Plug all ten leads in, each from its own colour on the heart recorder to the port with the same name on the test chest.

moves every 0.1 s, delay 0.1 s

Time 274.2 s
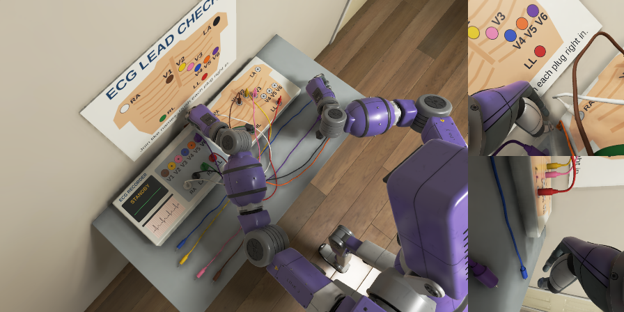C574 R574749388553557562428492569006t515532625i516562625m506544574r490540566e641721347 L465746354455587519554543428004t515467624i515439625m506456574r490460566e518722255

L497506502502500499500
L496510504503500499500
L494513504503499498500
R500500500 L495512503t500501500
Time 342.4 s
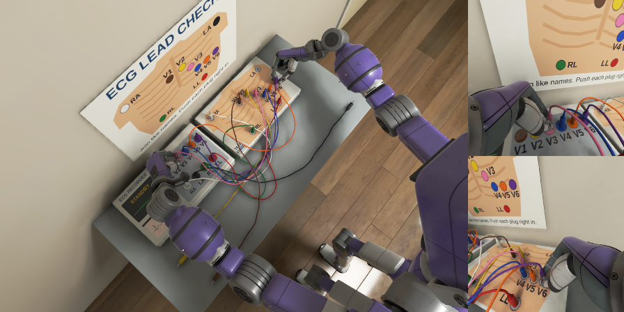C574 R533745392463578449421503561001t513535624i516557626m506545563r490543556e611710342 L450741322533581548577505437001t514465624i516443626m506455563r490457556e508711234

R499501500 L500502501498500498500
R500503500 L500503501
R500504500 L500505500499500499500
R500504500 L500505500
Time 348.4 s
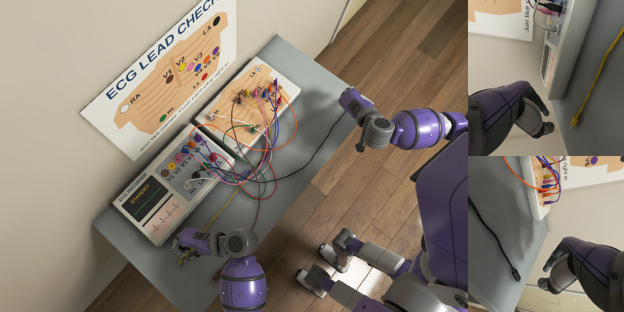C574 R597746373545564562423493563006t515532624i515562625m507544574r490540566e669713333 L458746248447564445577508436006t515469624i515438626m507456574r490460566e508718184

R501510499505501495500 L501510499495499505500
R500505500503501498500 L500505500
R500502500 L500502500499500500500
hold
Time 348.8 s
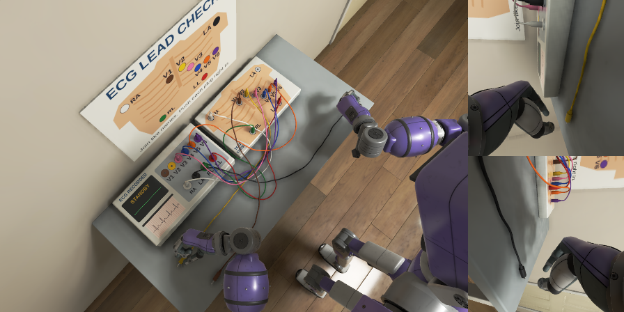C574 R598749373548557567423492563006t515532624i515562625m507544574r490540566e668717331 L458749247444557440577508436006t515469624i515438626m507456574r490460566e509720185

hold
hold
R500504500 L500504500
R500508499 L499508500
R500513499499500500500 L499513500
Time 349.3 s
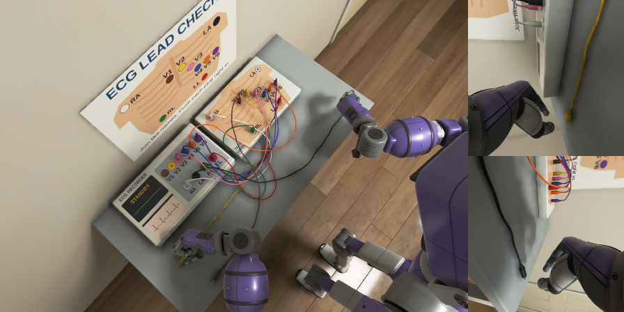C574 R598750373548557567423492563006t515532624i515562625m507544574r490540566e668717330 L458749247444557440576508436006t515469624i515438626m507456574r490460566e509720185

R499516499 L500516499
R499516499500501500500 L500517499
R500515500 L500515499
R500513500 L500512500
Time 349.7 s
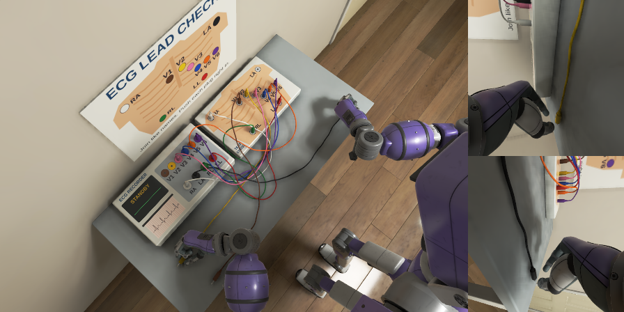C574 R598756372549557566423493564006t515532624i515562625m507544574r490540566e667720328 L458756247444557440577508436006t515469624i515438626m507456574r490460566e511722185

R500510500 L500510500
R500507500 L500508500
R500504500 L500505500
R500503500
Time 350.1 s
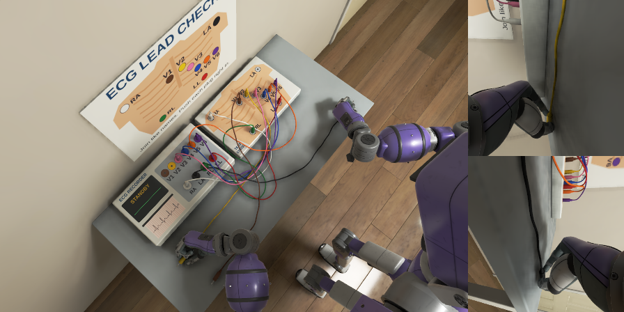C574 R598760372549557566423492564006t515532624i515562625m507544574r490540566e667722327 L457760246444557440577508436006t515469624i515438626m507456574r490460566e512723186

R500502500
hold
hold
Rt502504500i500496500 Lt502496501i501507500
hold
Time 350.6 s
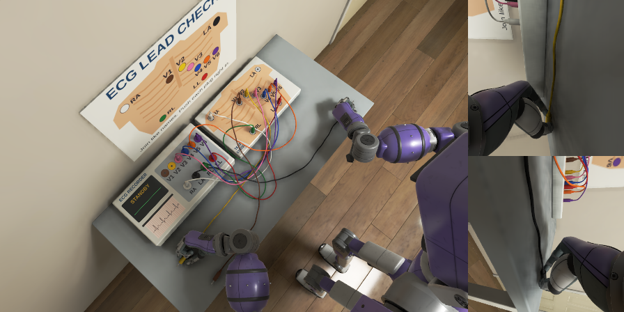C574 R597761372549557566423492564006t513532624i515562625m507544574r490540566e667722327 L458761247444557440577508436006t513468624i515438626m507456574r490460566e512723186

Rt502504500i501496500 Lt502495500i501507499
Rt502504500i501495500 Lt502497499
Rt502502499i500498499 Lt502493498i501508498m500500499r500500499
Rt503506498i501494498m500500499r500500499 Lt503488496i502511496m500500497r500500497
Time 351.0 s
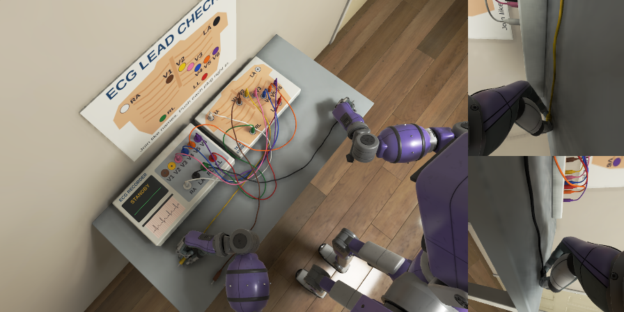C574 R597761372549557566423492564002t513534624i516559626m507544574r490540566e667722327 L458761246444557440577508436002t513467625i516443626m507456574r490460566e512723186

Rt503510497i502490496m500500497r500500497 Lt503486496i502513495
Ri502491497 Lm500500497r500500497
Rt503510497i502490496m500500497r500500497 Li502513495m500500497r500500497
Rm500500497r500500497 Lm500500497
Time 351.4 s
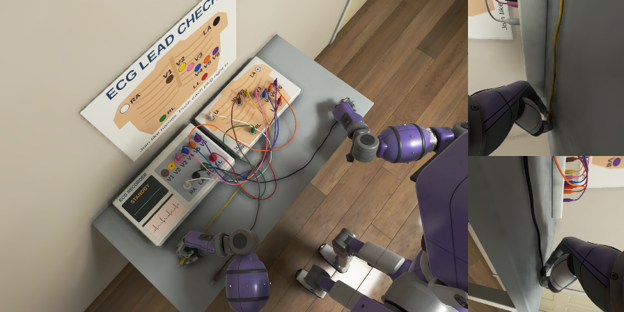C574 R598761372549557566423492564000t514536624i516558625m507544571r490540563e667722327 L458761246444557440576508436000t513465624i516443626m507456571r490460563e512723186

Rm500500497 Lm500500497r500500497
Ri501490497m500500497r500500497
Li502513496m500500497r500499497
Rt503513495i502487495m500500497r500501497 Lt504483494i503517494m500500497r500499497
R500500500t503514495i502486494m500500497 L500500500t504482494i503518493m500500497
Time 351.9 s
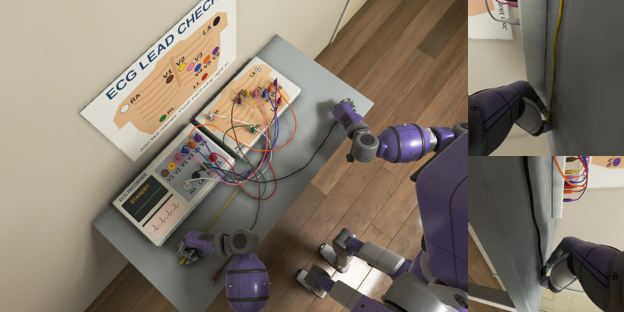C574 R598761372549557566423492564000t513536624i516558625m507544567r490541559e667722327 L458761246444557440576508436000t513465624i516444626m507456567r490459559e512723186

R500498500i502485494m500500497r500501498 L500499500m500500497r500499498
R500497500t503512497i502488496m500501498r500501499 L500497500m500499498
R500494500t502507498i501493498m500501498r500501499 L500494500t503487496i502513495m500499498r500499499
R500490500t502506499i501494499 L500490500t502491497i501508497r500499500
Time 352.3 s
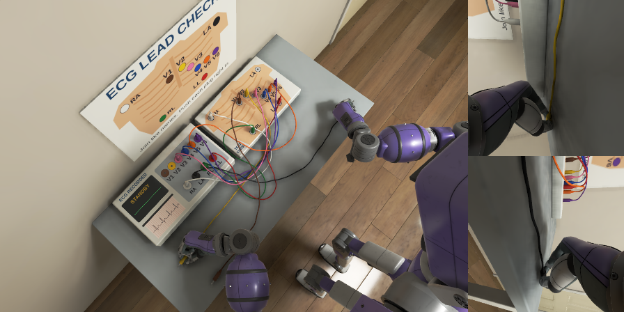C574 R598760372549557566423493564000t514536624i516558625m507544564r490542557e667722327 L458760246444557440576508436000t514465624i516444626m507456563r490458556e512723186

R500490500i501494498m499500500 L500490500
Rt501506498m500500501 Lm500500501
Rr500500501 Lr500500501
hold
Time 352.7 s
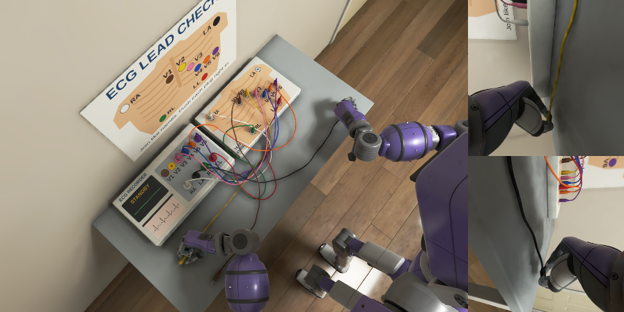C574 R598757372549557566423492564001t514535624i516558625m506545563r490542556e667721328 L458757247444557440576508436001t514466624i516443626m507455563r490457556e511722185

hold
R499496501499500501500 L499496501501500499500i502510497
R497490502497501503500t501507498i501493498r500500499 L499491502503500497500
R491482504495502507500 L498483507506500495500r500500499
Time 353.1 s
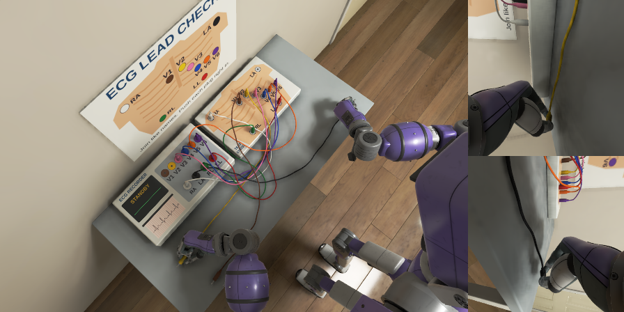C574 R597756372549558565423492564001t514535624i516558625m507545564r490543557e667720328 L458756247444558441576508436001t514465624i516443626m507455564r490457557e511722185

R485475508492503510500m500500499e492494510 L497476513509500492500e491490503
R478471512490503512500e485496512 L495471520512501490500m500500499
R474469514490504513500e479500511 L494469524513501489500
R472468514489504514500e474502511 L495469525513500488500
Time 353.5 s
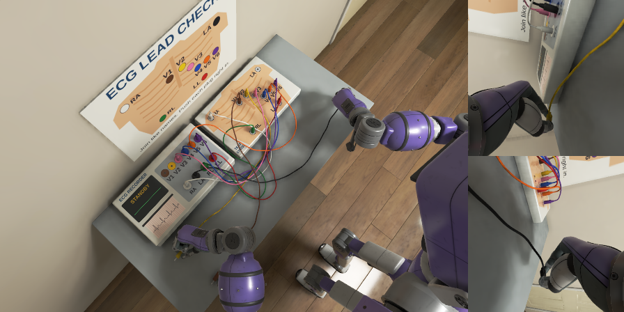C574 R591747375542571556427489568001t514535624i516558625m507545563r490542556e663718332 L456747252451571449577508437001t514466624i517443626m507455563r490457556e508718187

R471468515489503515500 L494469524513500488500
R472469515490503514500 L494470524514500488500
R472468515490504514500 L494469524514500489500
R472469515489504515500 L494471525514501489500
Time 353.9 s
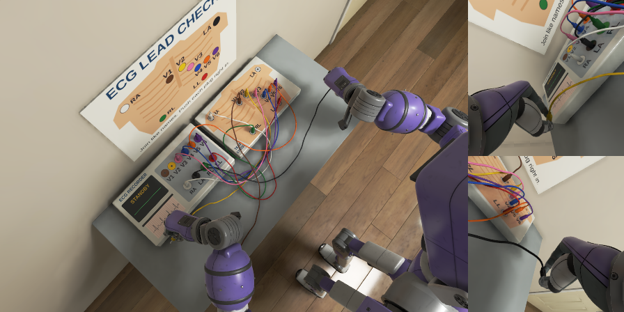C574 R578734381528587541434486574001t514535624i516558625m507545563r490542556e651719336 L454734264466587466578506438001t514466624i517444626m507455563r490457556e504715195

R472474515490504514500 L494476525513501489500
R471482516490504514500 L493482526514500488500
R471492516490503514500t500508498i501492498r500501500 L493492526513500489500
R470498516490503515500t500510497i501490497 L493498526513500489500
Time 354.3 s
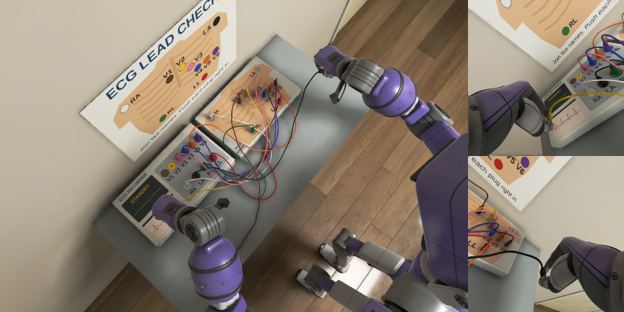C574 R564723387511596525442486580001t514535624i516558625m507545563r490542556e636718340 L452724276482597485579505439001t514466624i517444626m507455563r490457556e501712205

R469501516489504515500t501512496i502488495 L494500526514500489500
R469503516489504515500t502514496i502486495 L494502527514500489500t501489497i501511496
R470503516490504514500t503516495i503485494 L493503526513500489500t501487496i501513495
R470504517490504514500t503517494i503484494 L493503527514501489500t501489497i501511496
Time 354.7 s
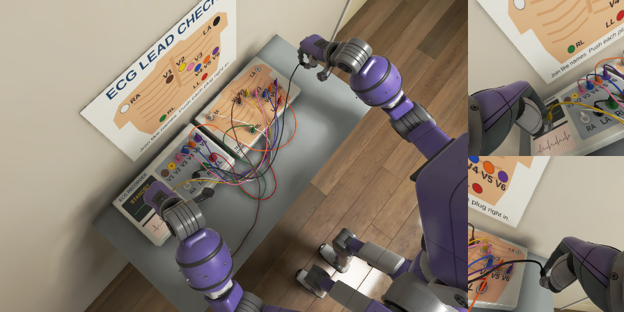C574 R550723393490599507449488585001t513536624i516557625m507545563r490543556e624718340 L450724288499600505580503439001t514466624i516444626m507455563r490457556e502712213

R470504516491504514500 L493503526514500489500t502487496i502512496
R470504516490505515500 L493503526514500489500t502485495i502514495
R470504516490505515500i502483493 L494503527514500489500t503483495i503516494
R472505516491504514500 L494504525513500489500t503481494i503518493
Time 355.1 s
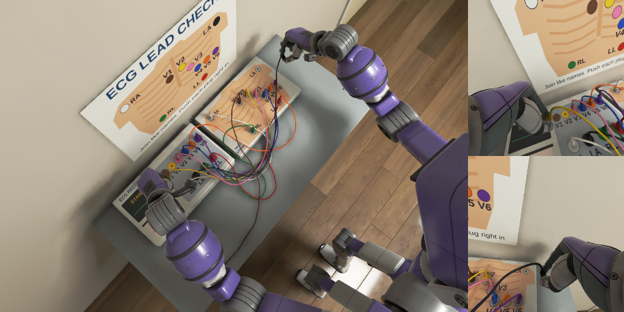C574 R536724400469595493457493590000t512536624i517557625m507545563r490543556e613715339 L448725301517595525580502439001t513466624i516444626m507455563r490457556e503710222

R474505515491504512500 L494503523512500490500t503480493i503519492
R481503511494503509500 L496502517509500493500
R488502507497502506500 L498501511505500496500i504520492
R494501503499501503500t504514495i502486494 L499500505t503486496i503514495
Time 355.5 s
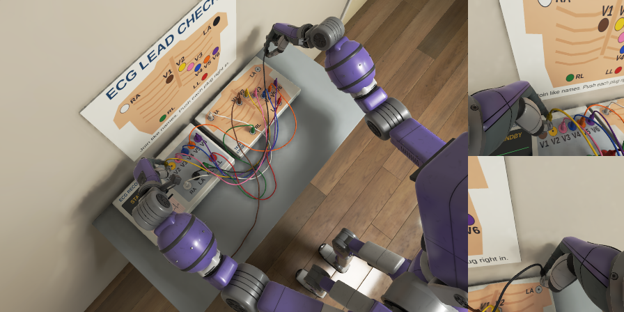C574 R524725406452586482462498592000t512536624i516557625m507545563r490543556e604710339 L446726312531586541579500439001t513465624i516444626m507455563r490457556e503707229

R499501501500501501500t504508498i502492497 L500500501501499500500t503490497i502509497
Rt504506498i501494498
Lt502490497
Rt502507498
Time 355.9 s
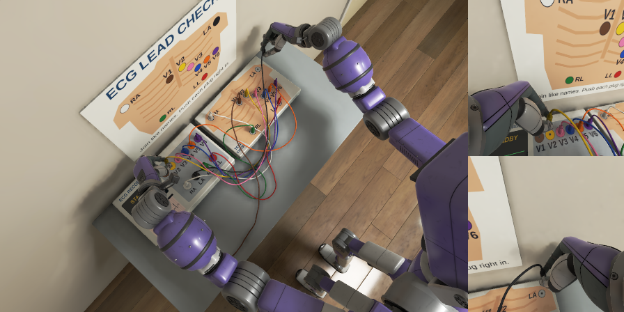C574 R522725406450584482463498593001t513535624i516558625m507545563r490543556e603709339 L446726313532584543580500440001t514465625i517444626m507455563r490457556e504706230

hold
hold
hold
hold
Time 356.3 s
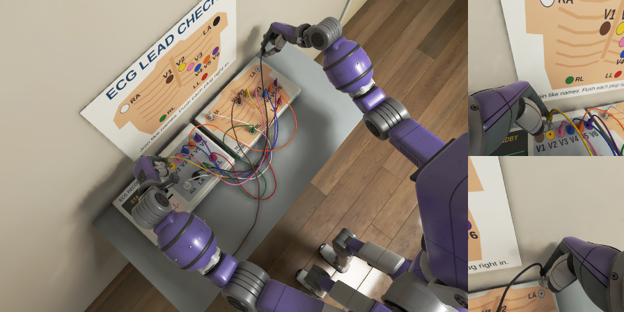C574 R522725406450584482463498593001t514535624i516558625m507545563r490543556e603709339 L446726313532584543580500440001t513466624i517444626m507455563r490457556e504706230

hold
R500506501 L499504501
R499513501499500501500 L499509502501500499500
R497520501 L499515504
R496523502499500502500 L499518504502500499500
